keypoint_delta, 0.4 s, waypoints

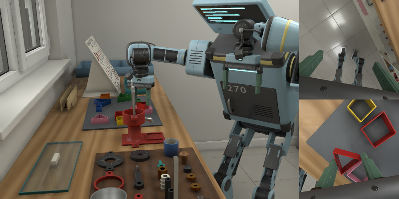R -44 397 1342, -1 100 -1, -93 0 38, 52. L 326 277 1097, 0 100 0, -78 0 63, 110. Base. Camera 1328, -1 28 96, 100 2 0

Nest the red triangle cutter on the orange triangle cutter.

R486498590498501509505501496 L500500500 B500500500
